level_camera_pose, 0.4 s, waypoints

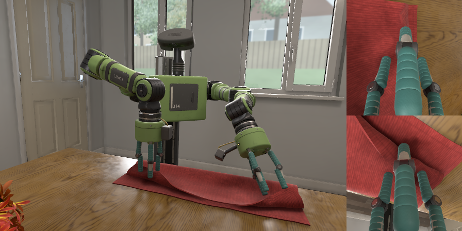R -63 256 598, -1 100 1, -77 0 -64, 44. L 242 249 491, 19 72 -66, 18 -69 -70, 47. Camera 1042, 0 16 99, 100 -2 0
R484564399499600501423500436044 L560562373519572434518431430047

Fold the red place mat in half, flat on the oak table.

R485552400499600501423500436084 L561552374519573434519431430083
